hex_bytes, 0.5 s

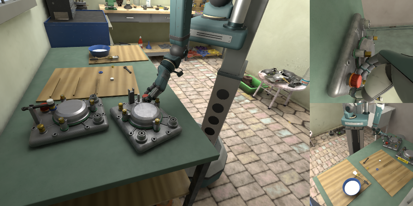R -13 392 583, -67 74 -1, 0 -1 -100, 36, tips 15 21 124, 22 69 125, 6 73 125. Base. Camera 1251, 3 59 81, 100 -6 0

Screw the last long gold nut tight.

7FE7FD7F9806801806BD87FF8438017FE7C07FD7FF78C8007FD800803
